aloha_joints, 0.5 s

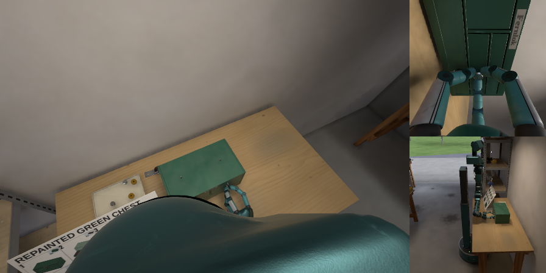R joints 101 1 62 46 -98 -94, 263 -225 80, 100 -2 1, -2 -50 87, 13, tips 0 -13 151, 13 7 151, -14 8 151. Torso joints 845. Base. Head -26 57. Camera 91 -30 876, 49 -23 -84, -43 -90 0
[1.757, 0.020, 1.081, 0.797, -1.715, -1.632, 0.09, 0.000, -0.013, 0.151, 0.013, 0.007, 0.151, -0.014, 0.008, 0.151, 0.845, 0.000, 0.000, 0.000, -0.447, 1.001]

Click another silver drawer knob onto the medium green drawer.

[1.788, 0.027, 1.072, 0.779, -1.735, -1.654, 0.15, 0.000, 0.014, 0.134, -0.020, -0.010, 0.125, 0.018, -0.011, 0.125, 0.845, 0.000, 0.000, 0.000, -0.447, 1.001]
